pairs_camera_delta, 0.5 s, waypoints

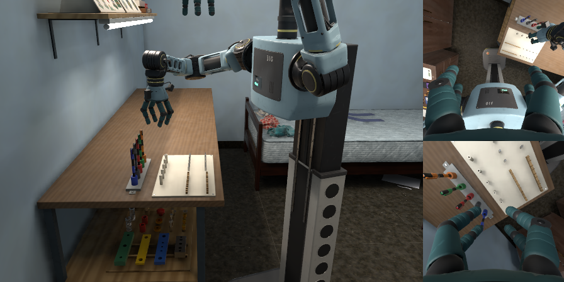R -200 -74 1277, -1 94 35, 82 20 -53, 39, tips 19 -28 131, 19 28 131, -19 28 131, -19 -28 131. L -38 -356 942, 0 94 35, -32 -33 89, 112, tips 19 66 131, 19 -66 131, -19 -66 131, -19 66 131. Base. Camera 614, 0 -94 -35

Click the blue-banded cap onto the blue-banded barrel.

R: position x=+8 y=-4 z=+4 rotation rx=+0.3 ry=+0.2 rz=-0.7 grip=+1 thumb thumb_x=+0 thumb_y=+0 thumb_z=+0 index index_x=+0 index_y=+0 index_z=+0 middle middle_x=+0 middle_y=+0 middle_z=+0 ring ring_x=+0 ring_y=+0 ring_z=+0 | L: position x=-1 y=+1 z=-1 | base forward=+0 left=+0 turn_left=+0.0
